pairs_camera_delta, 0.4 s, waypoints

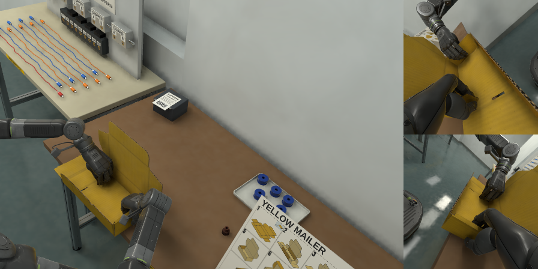R -241 290 1368, -14 73 67, -65 -58 49, 10, tips 14 35 124, 20 60 124, 4 61 124, -12 61 121, -27 64 109. L -375 172 1493, 0 70 71, -77 -46 45, 0, tips 17 -38 123, 20 -50 125, 5 -49 124, -12 -46 120, -27 -48 109. Base. Camera 1171, 12 -74 -66

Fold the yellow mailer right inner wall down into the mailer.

R: position x=+3 y=-12 z=-10 rotation rx=+0.1 ry=+0.0 rz=+0.1 grip=-10 thumb thumb_x=+2 thumb_y=+6 thumb_z=-2 index index_x=+0 index_y=-3 index_z=+0 middle middle_x=+0 middle_y=-3 middle_z=-1 ring ring_x=+1 ring_y=-3 ring_z=-1 little little_x=+0 little_y=+0 little_z=+0 | L: position x=-4 y=+11 z=+6 rotation rx=-0.1 ry=-0.4 rz=+0.8 thumb thumb_x=+3 thumb_y=-32 thumb_z=-17 index index_x=+0 index_y=+20 index_z=-10 middle middle_x=+0 middle_y=+6 middle_z=-3 ring ring_x=+0 ring_y=+2 ring_z=-1 little little_x=+0 little_y=+0 little_z=+0 | base forward=+0 left=+0 turn_left=+0.0
